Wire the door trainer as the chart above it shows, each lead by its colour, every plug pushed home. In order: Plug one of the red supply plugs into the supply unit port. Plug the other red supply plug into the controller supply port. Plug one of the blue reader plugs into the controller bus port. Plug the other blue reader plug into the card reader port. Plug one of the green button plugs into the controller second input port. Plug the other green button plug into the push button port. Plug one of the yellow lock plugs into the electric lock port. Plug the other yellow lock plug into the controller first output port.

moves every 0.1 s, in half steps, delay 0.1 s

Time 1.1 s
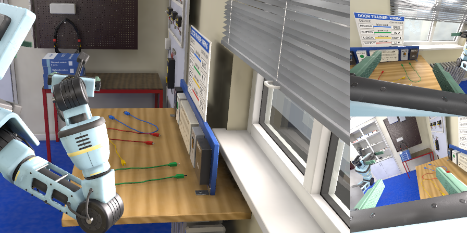C520 R430578549483506598598512516110e459648480 L363578636599507485484515402110e269636667

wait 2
B502502498
B503505496
B505507495
B507509493
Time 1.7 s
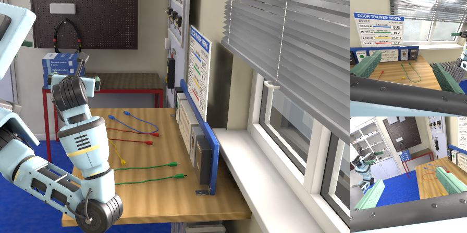C520 R430578550484506599598512515110e458648480 L364578638598507484483515403110e270636670

B508512491
B510514490
B512516488
B513518487
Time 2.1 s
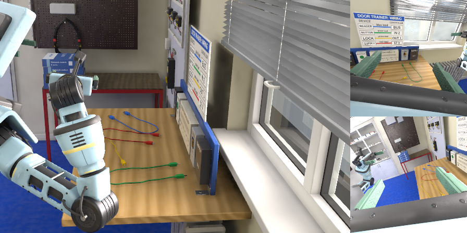C520 R428578553487506599599512512110e454648483 L365578644598507481480515403110e272636678

B514519485
B516521483
B517523482
B518526481
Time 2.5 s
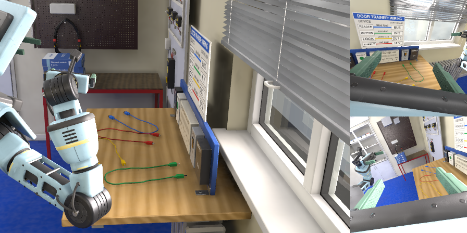C520 R426578559492506599599512507110e448648488 L367578653597507476475515404110e276636692

B520527479
B521528478
B522530477
B523532476
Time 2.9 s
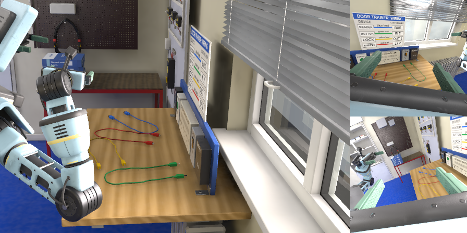C520 R423578568499506600599512501110e441648495 L371578665595507470469515406110e283636710

B525533475
B526534474
B526534473
B527535472
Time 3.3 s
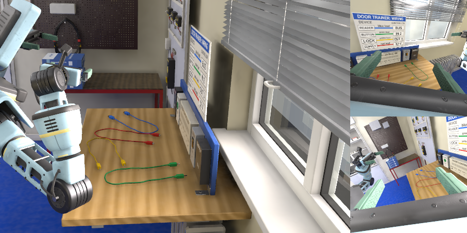C520 R420578578507506600599512493110e432648504 L376578679592507462462515409110e292636731

B527537472
B528538471
B529538471
B529538470
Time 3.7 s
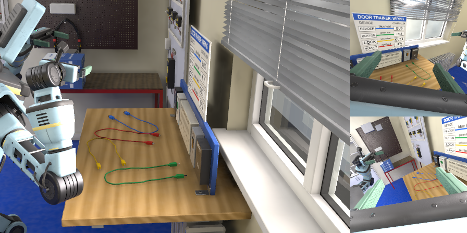C520 R418578590515506599598512484110e424648515 L383578694589507454454515413110e304636753

B529539470
B529539470
B529539470
B530539470
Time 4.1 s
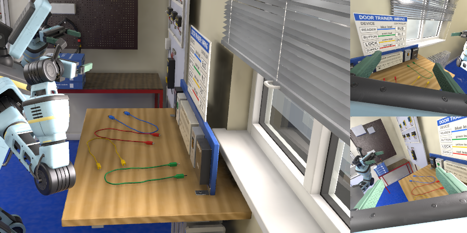C520 R418578602525506597596512475110e416648527 L393578709584507446446515417110e319636775

B530539470
B529539470
B528538470
B528537471
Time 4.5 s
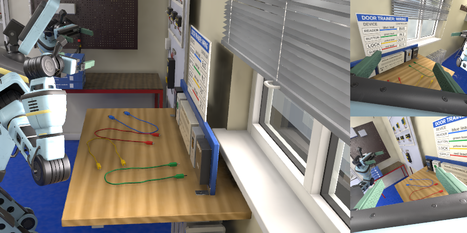C520 R418578614533506594593512466110e410648539 L403578723579507439438515423110e336636795

B528537472
B527536472
B526535473
B526534474
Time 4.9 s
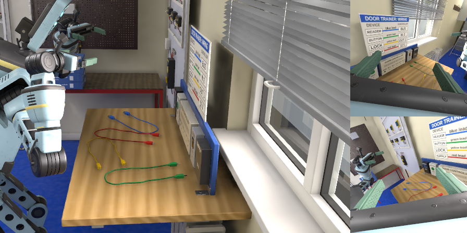C520 R420578625541506591590512458110e405648551 L414578735573507432432515428110e353636813

B525533475
B524532475
B522531476
B521529477
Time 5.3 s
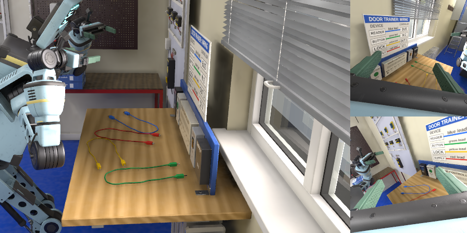C520 R422578635548506587587512451110e401648563 L425578745568507427427515434110e370636827

B520527479
B519526481
B518524482
B517523483
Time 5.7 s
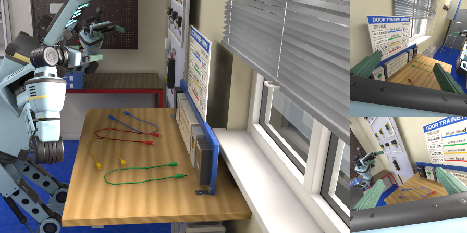C520 R424578642553506584583512446110e399648572 L433578752563507423423515438110e384636838

B515521484
B513518486
B512516487
B510514489
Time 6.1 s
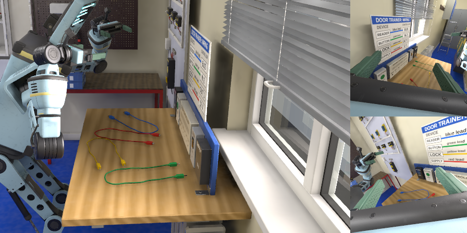C520 R426578648557506582581512443110e398648578 L440578757560507420420515442110e395636845

B509512491
B507510493
B506508494
B504506496
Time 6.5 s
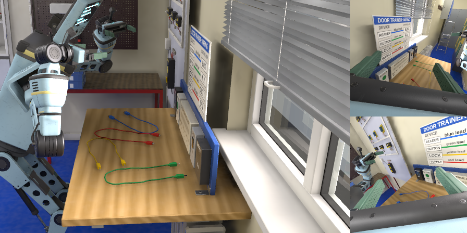C520 R427578651559506580580512441110e397648582 L444578760558507419419515444110e400636849

B502503497
hold
hold
hold
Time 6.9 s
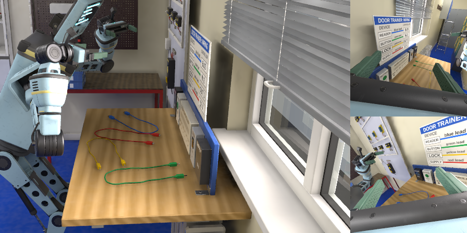C520 R427578651560506580579512440110e397648583 L444578760557507418418515444110e402636849

hold
hold
hold
hold
R518504507502500498460
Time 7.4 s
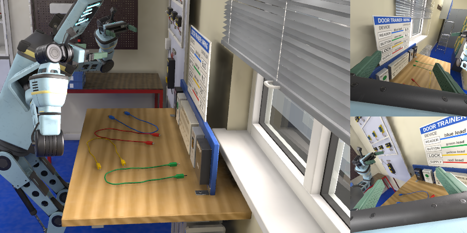C520 R427578651560506580579512440110e397648583 L444578760557507418418515444110e402636849

R537510520504498498460
R560520538504498500460
R573530553504498504460
R572538565501498512460
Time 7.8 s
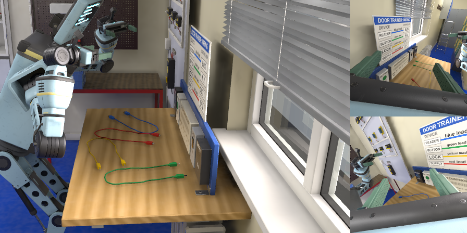C520 R436581658558504581580514442072e398650584 L444578760557507418418515444110e402636849

R563542570497498518468
R546540565495498520500e495442480
R532538554493500520500e497436482
R529538548493502518500e511446493
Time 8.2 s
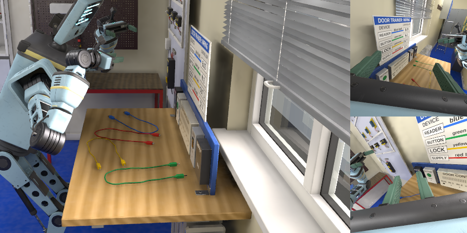C520 R448590672555514582579523443032e397638580 L444578760557507418418515444110e402636849

R529546550491504521500e547472515
R526554556488506525500e580494537
R526562560486508527500
R524572560482510527500
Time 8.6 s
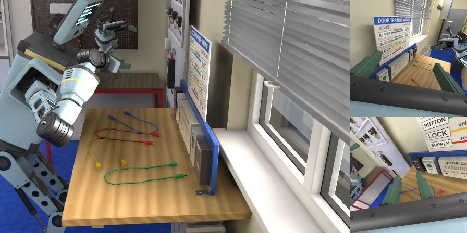C520 R454601684554530579573531439032e411635586 L444578760557507418418515444110e402636849

R519576551480512529500
R515578541480516527500
R514580533480520525500
R512580525480520525500
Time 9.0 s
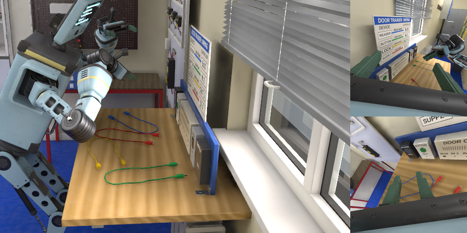C520 R458618695553552567559535427032e425636597 L444578760557507418418515444110e402636849

R513578515480522523500
R512576507481526519500
R512574499481528517500
R513572491481528515500
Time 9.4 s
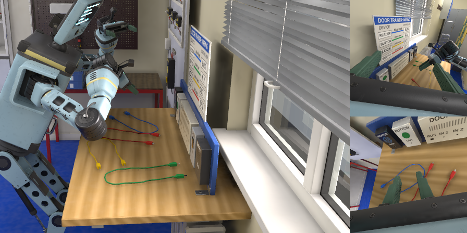C520 R461635698554569549539531413032e432638606 L444578760557507418418515444110e402636849

R513570483481530513500
R514568477481530511500
R514564471481530509500e507508514
R514560465482532507500e506494504
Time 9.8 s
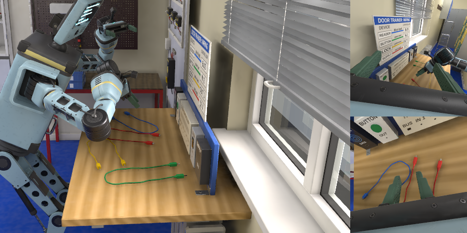C520 R464650694555579526516521403032e434641610 L444578760557507418418515444110e402636849

R512556463484534503500e504480498
R513554457484534501500e502474494
R515552455482532501500e504472496
R515554457482532501500e508476505
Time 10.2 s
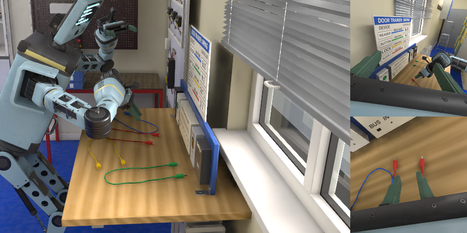C520 R468663686557582502490508401032e435636609 L444578760557507418418515444110e402636849

R518552469486526501500e509480509
R519546489492514499500e509490511
R516532501498506500500
R508514503
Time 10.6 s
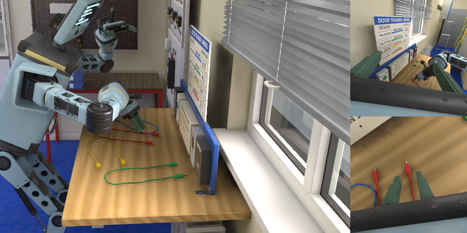C520 R472673681556582486475500403032e437634611 L444578760557507418418515444110e402636849

hold
hold
R510506499500498500496
R520516495500498500492
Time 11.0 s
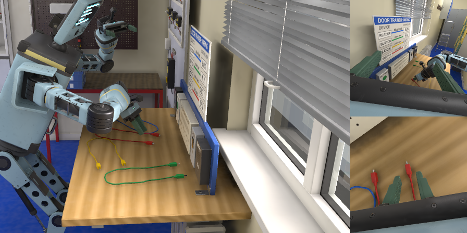C520 R472675681555582486475500403032e437634611 L444578760557507418418515444110e402636849

R529530492500496500500
R531540492
R520538493500498500500
R510528497
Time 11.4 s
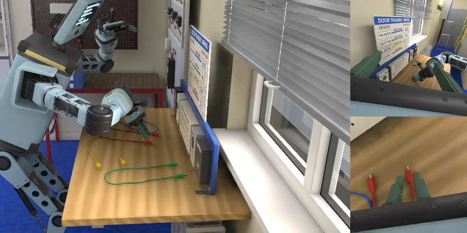C520 R478682680555582487476500403024e435637610 L444578760557507418418515444110e402636849

R504518498
R502512500
hold
R500502500
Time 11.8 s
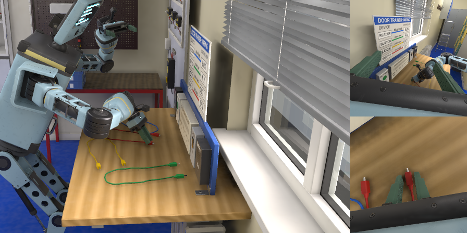C520 R479685679556582487477500403024e435639610 L444578760557507418418515444110e402636849

R500500500500500500476
hold
hold
hold
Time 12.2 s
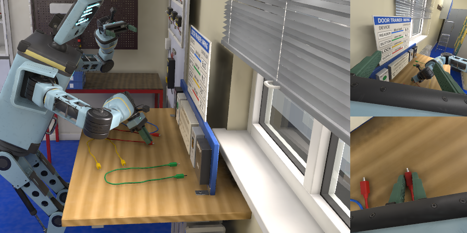C520 R479685679556582487477500403013e435639610 L444578760557507418418515444110e402636849

hold
hold
R500482496
R503462490
R505434482e497458484
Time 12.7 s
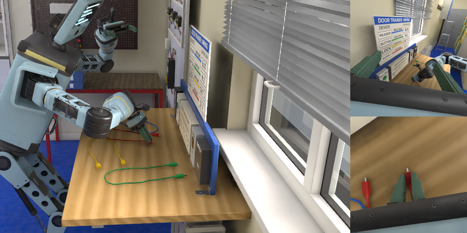C520 R480681678556582487477500403013e435637609 L444578760557507418418515444110e402636849

R506418470
R509420451500496500500
R513436431500494500500
R518460413500492500500
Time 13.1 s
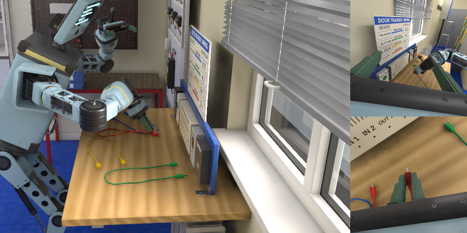C520 R482665668556582488479500402013e429627600 L444578760557507418418515444110e402636849

R520484403500490500500
R521498399500488500500
R521502399500488500500
R521502399500488500500
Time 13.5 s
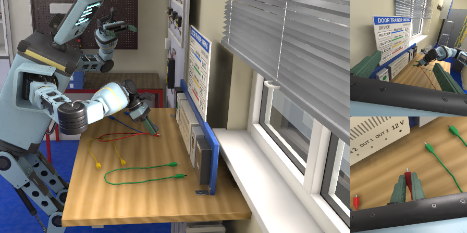C520 R487663647557582493488500401013e413626586 L444578760557507418418515444110e402636849

R521502399500488500500
R521502399502488500500
R519504401502488498500
R519502401500488498500
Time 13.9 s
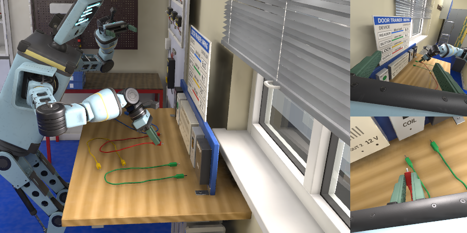C520 R492664625558582499497501400013e398624579 L444578760557507418418515444110e402636849

R519502401500488500500
R521502399500488500500
R521502401500488498500
R521504401500488500500
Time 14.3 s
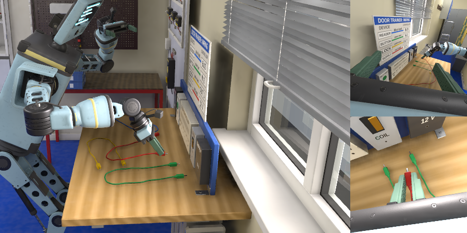C520 R497664603558581504506501400013e391623576 L444578760557507418418515444110e402636849

R524510407498490500500
R542528437498492500500e530502508
R558544466
R557534488498498498500
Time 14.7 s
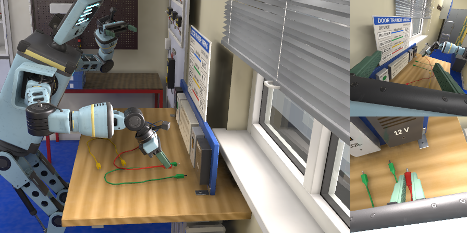C520 R507670588558581507512500401013e397624578 L444578760557507418418515444110e402636849

R544520503
R524504506500500500500
hold
hold
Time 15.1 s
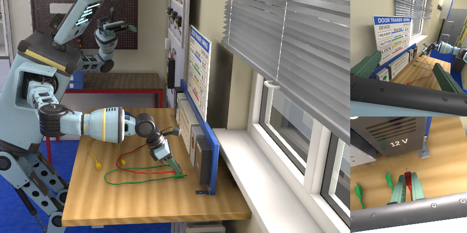C520 R513672589558581507512500401013e403625581 L444578760557507418418515444110e402636849

hold
R506502500
R532502506500498500500
R555502512500496500500
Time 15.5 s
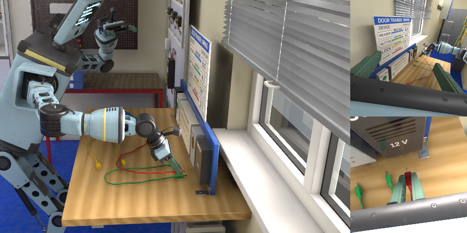C520 R515672589558581508513500401013e406626582 L444578760557507418418515444110e402636849

R551500511500496500500
R532498506
R520498501
R518498501
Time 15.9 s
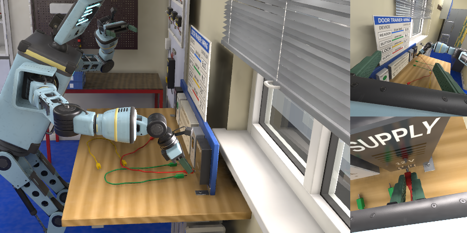C520 R524672591558581509515500401013e414627587 L444578760557507418418515444110e402636849

R520500503
R522500505
R522500503
R524502504
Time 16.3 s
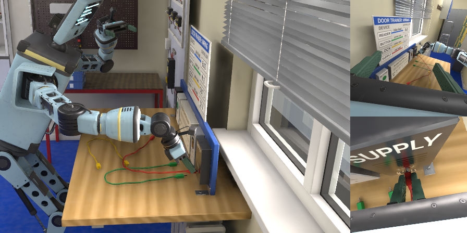C520 R526672591556582509515500401013e418627590 L444578760557507418418515444110e402636849

R524502504
R520502505
R522502505
R524502506
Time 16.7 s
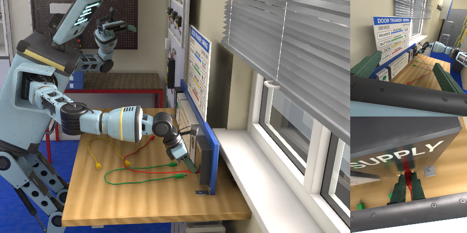C520 R527672591556583508514500401013e419627591 L443578760557507418418515444110e402636849

hold
hold
R514502503
R506502502500500494514
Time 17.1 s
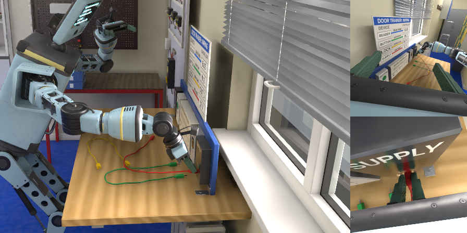C520 R527672591556582508514500401013e419627591 L444578760557507418418515444110e402636849

R506502504
hold
R502502498
R500500498500500498505
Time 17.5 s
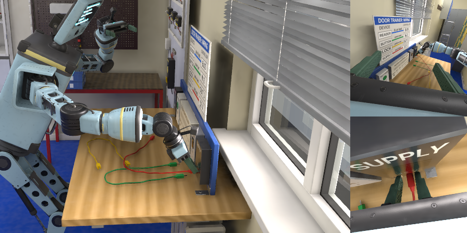C520 R528672592557581509515500401026e419627590 L444578760557507418418515444110e402636849

R492486497
R478468497
R459450511500494500500
R446446532500486500500
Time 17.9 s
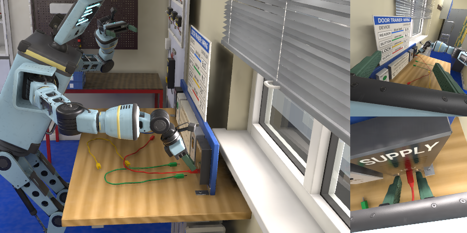C520 R523666592558581509516500401032e413625586 L444578760557507418418515444110e402636849

R450466563500476500500
R458492589500468502500
R461508604500466502500
R461510606502464500500
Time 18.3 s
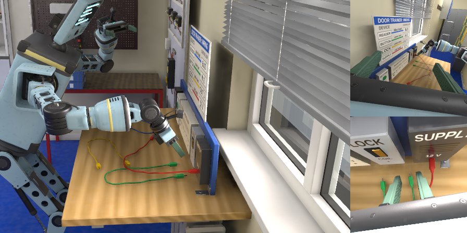C520 R512662610554581521536499407032e406624582 L444578760557507418418515444110e402636849

R461508604502462500500
R461508604500464502500e500496500
R461510604500464502500
R461510606502464500500
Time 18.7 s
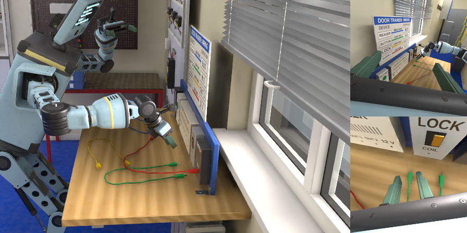C520 R503664632547581535560499420032e406624582 L444578760557507418418515444110e402636849

R461510604502464500500
R461510604500464500500
R459508602500464500500
R459508602500464502500
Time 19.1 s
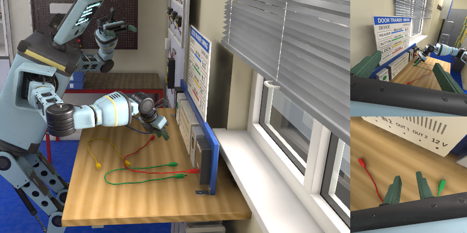C520 R493666654536581546579499439032e410626584 L444578760557507418418515444110e402636849

R459510602500464502500
R459512602500464500500e536504524
R461514600500468500500
R464518592502474500500
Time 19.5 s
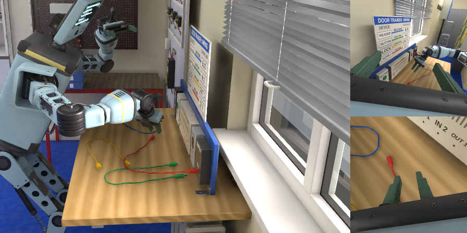C520 R484668676523582553593499462032e418628590 L444578760557507418418515444110e401636849

R471526568502484502500
R483524541500494500500
R493512520
R498504506
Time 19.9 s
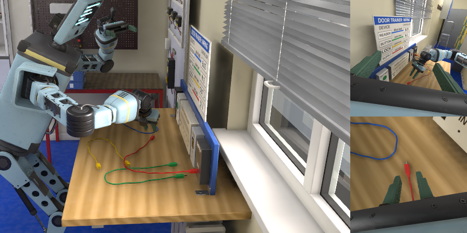C520 R479672687518582555595499469032e423630594 L444578760557507418418515444110e401636849

hold
hold
R503508508500500502497
R505520520498500502500
R508536531496500502495
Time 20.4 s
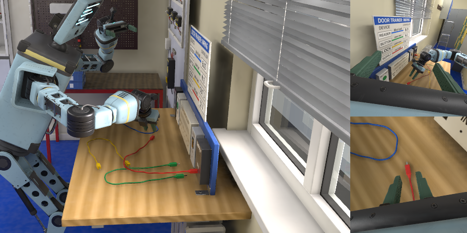C520 R479674688518582555595500469029e424631596 L444578760557507418418515444110e401636849

R510546533
R507544522
R503534510498502500500
R500520504
